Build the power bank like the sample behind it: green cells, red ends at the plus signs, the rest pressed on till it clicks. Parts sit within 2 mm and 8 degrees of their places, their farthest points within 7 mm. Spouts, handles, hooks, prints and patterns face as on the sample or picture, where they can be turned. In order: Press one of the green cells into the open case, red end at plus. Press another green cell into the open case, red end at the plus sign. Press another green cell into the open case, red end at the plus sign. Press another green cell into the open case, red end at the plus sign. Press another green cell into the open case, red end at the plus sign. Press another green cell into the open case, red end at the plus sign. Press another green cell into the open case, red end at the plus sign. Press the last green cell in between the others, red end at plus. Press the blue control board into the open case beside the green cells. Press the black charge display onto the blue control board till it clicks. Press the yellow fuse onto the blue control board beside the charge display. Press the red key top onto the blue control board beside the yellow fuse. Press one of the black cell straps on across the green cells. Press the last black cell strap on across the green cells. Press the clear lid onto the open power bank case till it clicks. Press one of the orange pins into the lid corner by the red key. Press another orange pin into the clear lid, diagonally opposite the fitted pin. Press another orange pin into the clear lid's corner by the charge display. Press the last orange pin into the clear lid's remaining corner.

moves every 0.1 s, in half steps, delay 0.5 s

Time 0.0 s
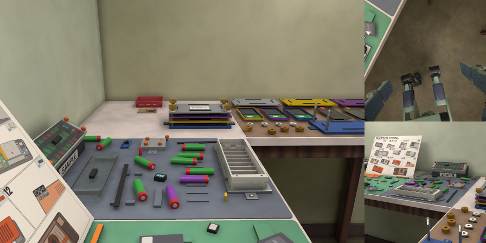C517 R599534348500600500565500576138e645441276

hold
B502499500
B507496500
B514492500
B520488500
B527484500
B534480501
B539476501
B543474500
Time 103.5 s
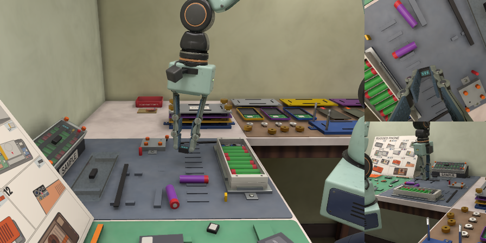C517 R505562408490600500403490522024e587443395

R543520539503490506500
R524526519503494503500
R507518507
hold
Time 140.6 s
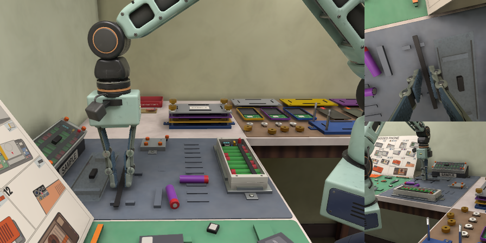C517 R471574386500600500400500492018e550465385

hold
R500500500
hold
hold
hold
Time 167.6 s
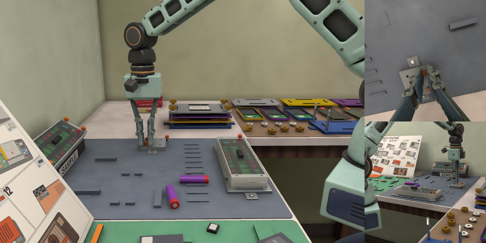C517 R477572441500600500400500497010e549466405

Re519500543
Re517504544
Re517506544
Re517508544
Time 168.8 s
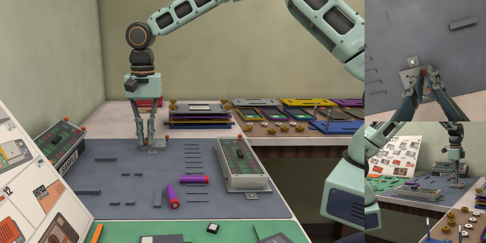C517 R477572441500600500400500497010e558468429

R500478500e512508519
R510464490500500500500e516486499
R532460467e533460485
R552464445e546446479
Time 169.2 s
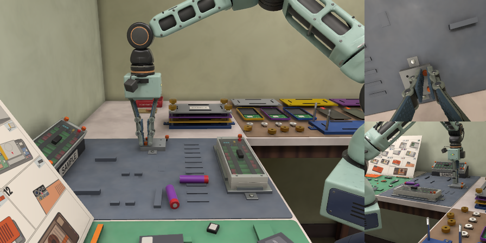C517 R477572441500600500400500497010e561473439

R566470432e553442472
R571478427e553444469
R573484426e552448465
R573486426e551452460
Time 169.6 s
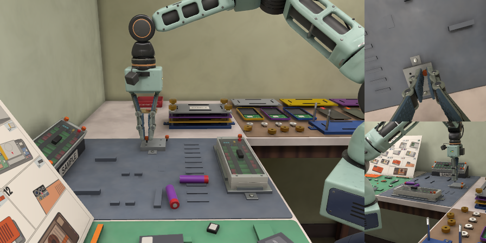C517 R479567439500600500400500498010e563475443

R573488426e549456456
R573490426e549458453
R573492426e550460448
R571494424e551462441
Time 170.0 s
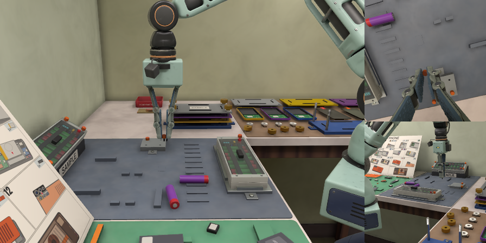C517 R492561427499600501400499498010e575462437

R571496424e551466435
R570500426e551470429
R564506434e544478447
R554512443e531488471
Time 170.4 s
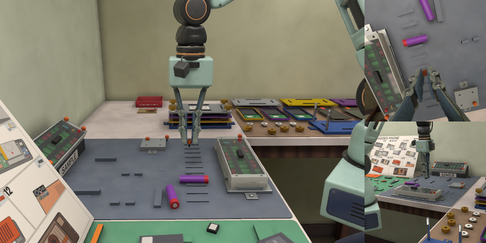C517 R510559408499600501400499498010e586451427

R533520466e512496486
R516522482e499498493
R504512493e496500498
Re499500501
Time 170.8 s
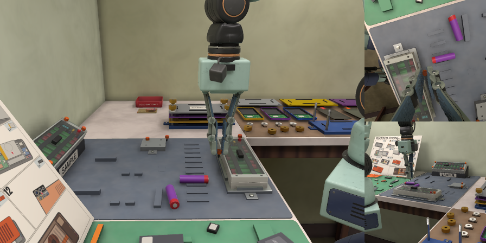C517 R526558392499600501400499498010e598443411

hold
hold
R500504500
R500506500
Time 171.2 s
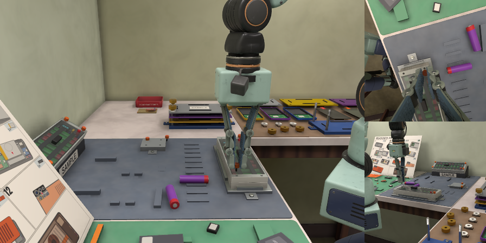C517 R532562385500600500400500497010e601442406

R499506499
R500506500
R500510500
R500512500
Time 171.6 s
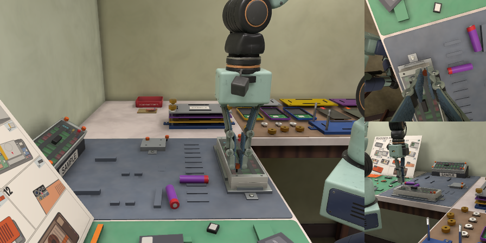C517 R532563385500600500400500498010e601442406

hold
hold
hold
R500510500
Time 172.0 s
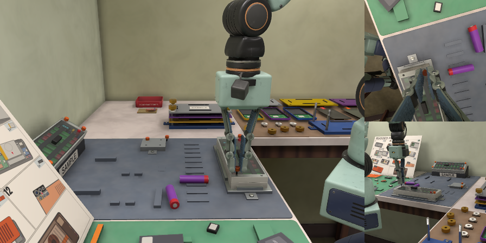C517 R532564385500600500400500497010e600442406

R500518500
R500522500
R500518500
R500510500
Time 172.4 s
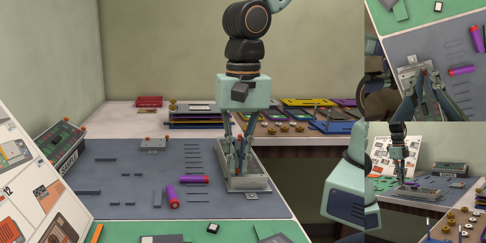C517 R532565385500600500400500498010e599442407

R500504500
hold
hold
R500504500500500500510
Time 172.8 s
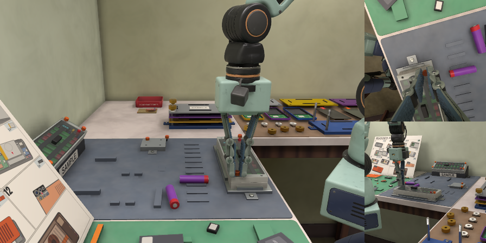C517 R532566385500600500400500498010e598442407

hold
hold
hold
R501500501
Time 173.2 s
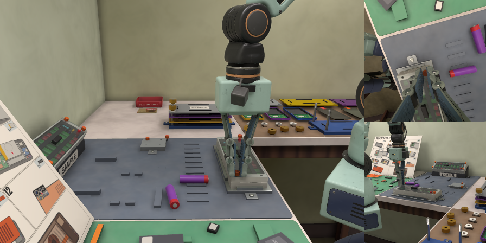C517 R532566385500600500400500498010e598442407

R500486503
R494472508
R475468529
R453472555
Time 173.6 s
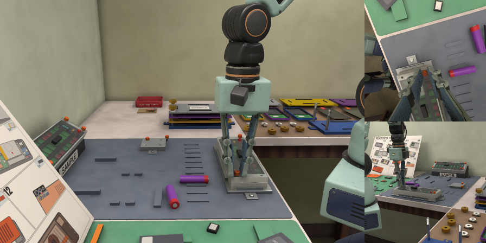C517 R532566385500600500400500498019e598442407

R440478573
R436486580
R433490583
R431494584
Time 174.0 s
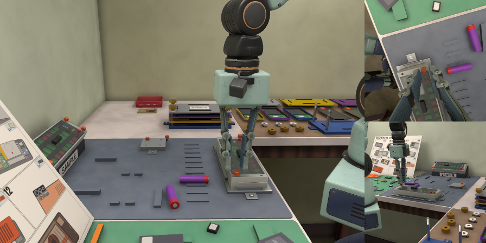C517 R531562386500600500400500498020e600442406

R431496582
R431498582
R430498583
R431500582
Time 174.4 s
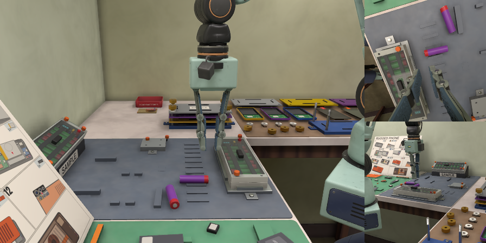C517 R518558402500600500400500498020e595446417

R430502583
R430506583
R431510582
R436512577
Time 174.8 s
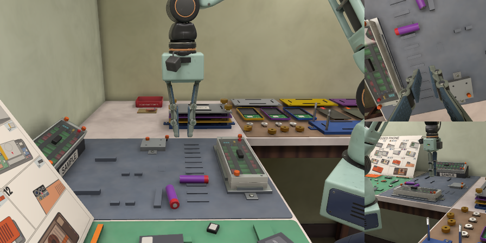C517 R502557421501600500400501498020e585454431

R449518562
R465520541
R480512519
R494504505
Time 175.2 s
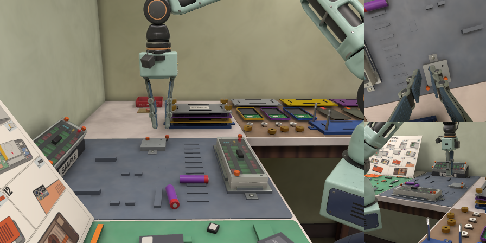C517 R487558439501600500400501498020e573465440

Re505500506
hold
hold
R500518500
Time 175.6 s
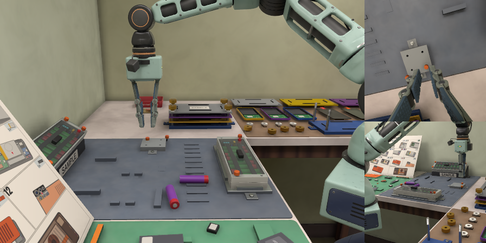C517 R477562451501600500400501498020e564475444

R501534499
R501540499
R500536500
R500528500
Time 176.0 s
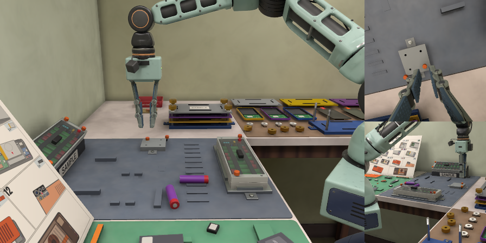C517 R477562451500600500400500498021e564476445

R500518500
R500508500
hold
hold
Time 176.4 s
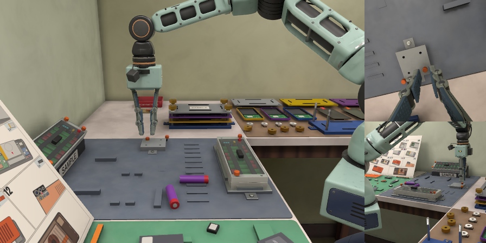C517 R477569451500600500400500498020e563478446

hold
R500500500499500501480
hold
hold
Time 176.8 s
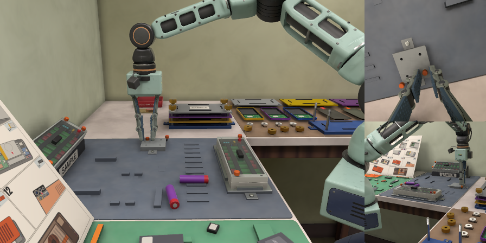C517 R477572451500600500400500498020e562479447

hold
hold
hold
R501490499
R501472499
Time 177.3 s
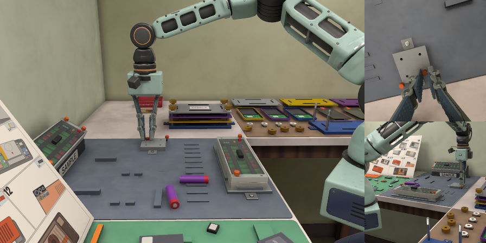C517 R477572451499600500400499498011e563479447

R521458496
R554458490
R581464484
R595472481e582440488
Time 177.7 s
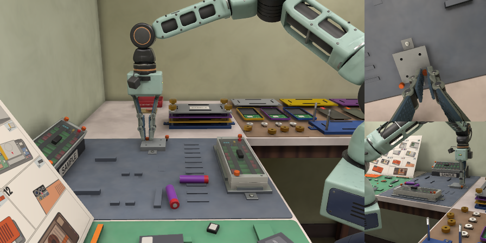C517 R477572451499600500400499498010e563479447

R600478480e585442483
R602482480500500497500e584444473
R602488480
R604492479
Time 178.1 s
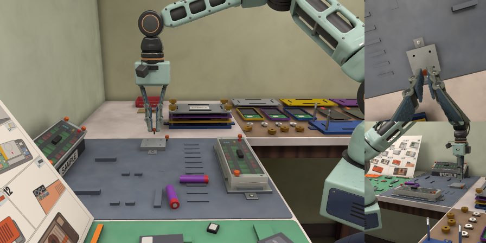C517 R485564450499600500400499498010e569473446

R598496479
R590502481499500499500
R568512488
R540522493
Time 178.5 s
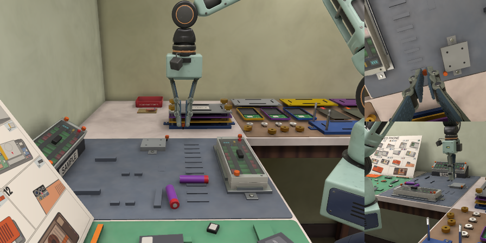C517 R507559446499600501400499498010e588459441

R516520496
R504510499
hold
hold
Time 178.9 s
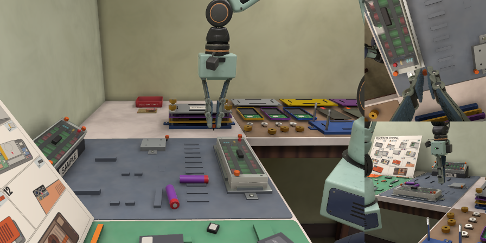C517 R528559441499600501400499498010e604448428

R500504500
R500506500
R499508501
R499508501
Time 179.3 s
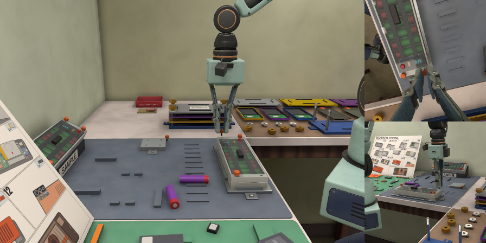C517 R531563441499600500400499498010e606447427

R500508500
R500512500
hold
hold
hold
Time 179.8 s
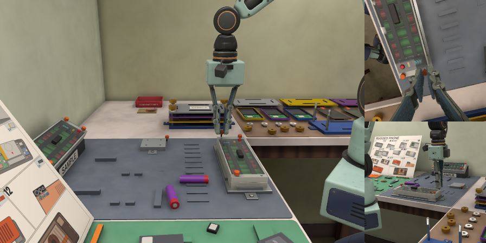C517 R531564441499600500400499498010e606448427

R500510500
R500518500
R500522500
R500520500
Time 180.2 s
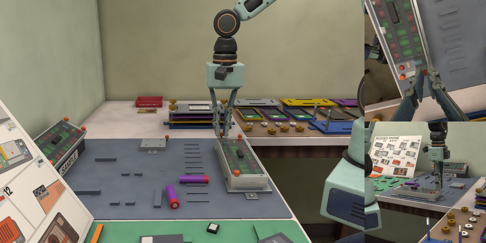C517 R531565441499600500400499498010e605448428

R500512500
R500504500
hold
hold
R500504500500500500510
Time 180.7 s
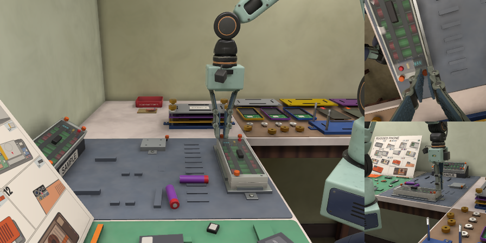C517 R531566441499600501400499498010e605449429

hold
hold
hold
R500502500
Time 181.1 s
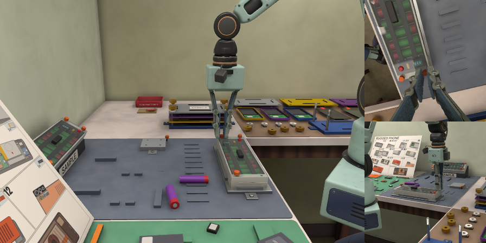C517 R531566441499600501400499498010e605449429

R500490500
R496476501500504500500
R474470511500518500500
R447472520500532500500
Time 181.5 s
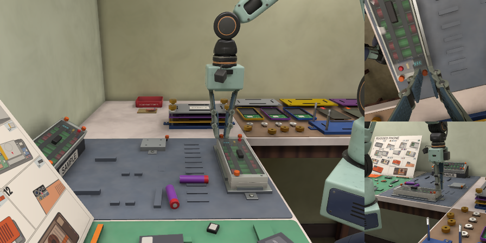C517 R531566441499600501400499498019e605449429

R426482529500540500500
R416488533500546500500
R413494533500548500500
R411498532500548500500e433540536
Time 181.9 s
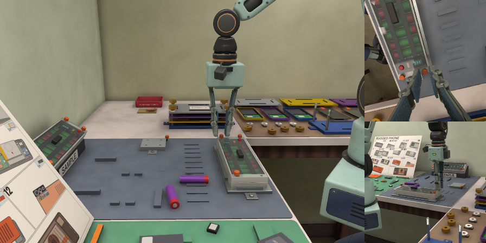C517 R531565441499600501400499498020e605448427

R413502533501546501500e433544531
R420508532501544501500e436542522
R437512524501536501500
R457516516501526501500
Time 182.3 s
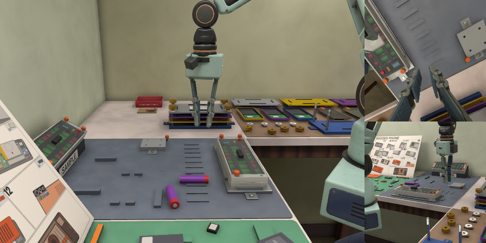C517 R516559447500600500404500528020e595452433

R480512508501514501500
R494504503
hold
hold
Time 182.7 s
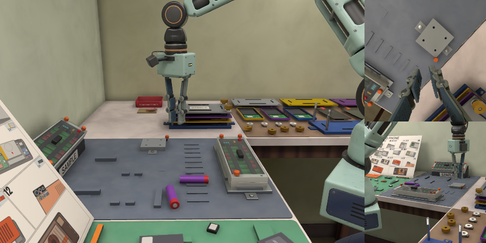C517 R497560454500600500420501560020e580462440

R500518500
R500536500
R500542500
R501536499
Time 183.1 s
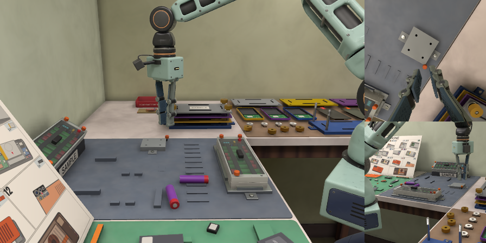C517 R491562456500600500428500569020e574466442

R501526499
R500518500
R499508499
hold
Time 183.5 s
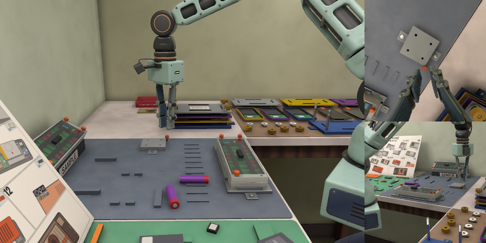C517 R491566456500600500428500569020e573467442

R500500500
hold
R500500500500500500480
hold
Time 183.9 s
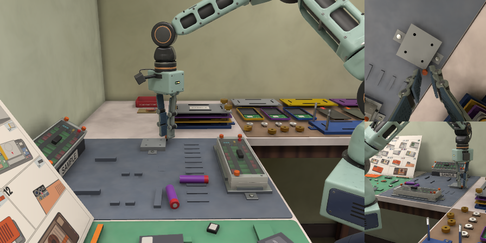C517 R492572456500600500428500569020e572468444

hold
hold
hold
Re495488483
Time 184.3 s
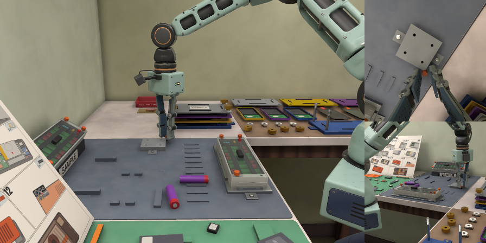C517 R492572456500600500428500569020e572469444

Re485480464
Re481478454
Re481480454
R500500500e480484456
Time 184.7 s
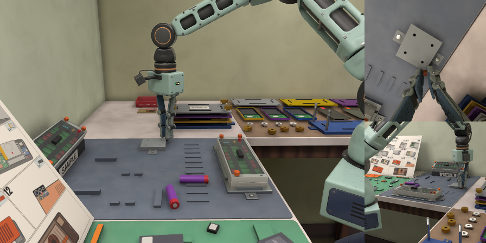C517 R492572456500600500428500569011e572469444

Re480486456
Re480488458
Re480492458
Re480494458
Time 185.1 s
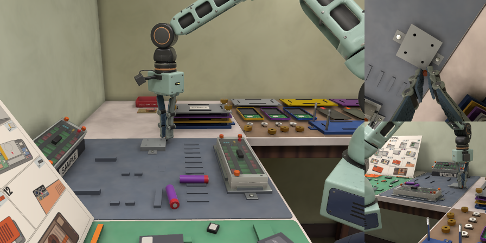C517 R492572456500600500428500569011e569465437

Re480496458
Re478498460
R500502500500500500500e478500460
Re478502460
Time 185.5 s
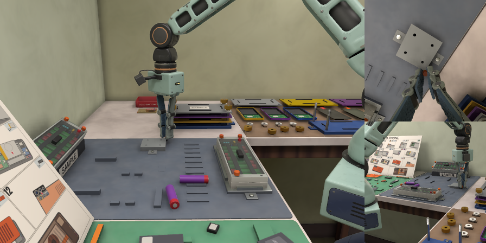C517 R492572456500600500428500569011e565462428

Re477504461
R500488500e487500469
R500470497e503492480
R516462479500492500500
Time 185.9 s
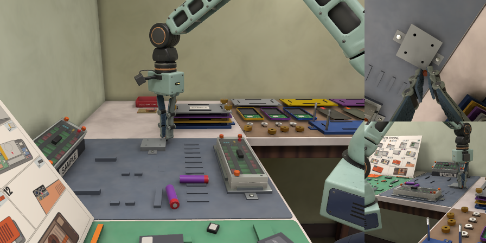C517 R492572456500600500428500569011e560461419

R535464453500484500500
R551468432500478500500
R559474422500476500500
R562482420499474499500
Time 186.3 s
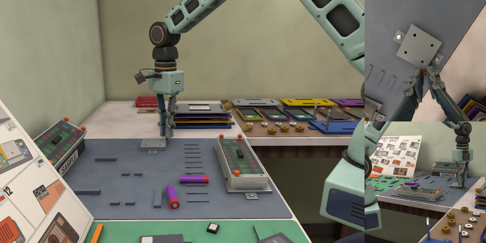C517 R492570456500600500428500569011e556462411

R562486420500474497500
R562488420500474497500
R563488418499474499500
R562490420499474499500
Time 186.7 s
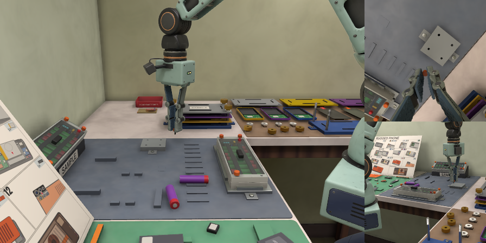C517 R500563444499600501419499559011e566454405

R562492417499474499500
R562492417499476499500
R562494420499476499500
R562498420500474497500
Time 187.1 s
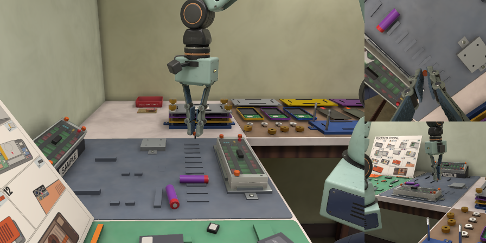C517 R514560426499600501409498542011e582445398

R562500417500474497500
R559504422499476499500
R551508432497478497500e545500504
R538516450497484497500e521500508
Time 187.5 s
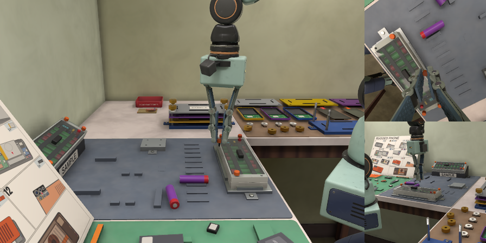C517 R526558410498600501403498526011e599441393

R522522471499490499500
R509520486
hold
hold
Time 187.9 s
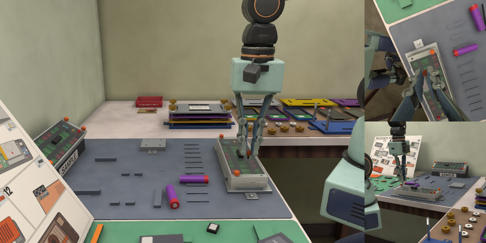C517 R541558391499600502400499505011e614440390

hold
R500504500
R499508499
R499508499
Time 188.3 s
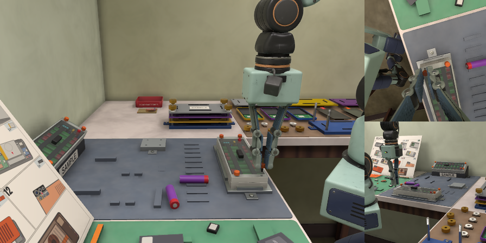C517 R546562385499600501400499498011e617440391

R500506500
R500508500
R500510500
R500508500
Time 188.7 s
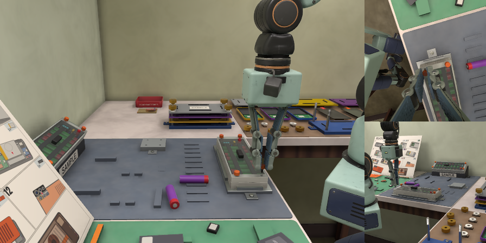C517 R546563385499600501400499498011e616440391

hold
hold
R500510500
R500516500
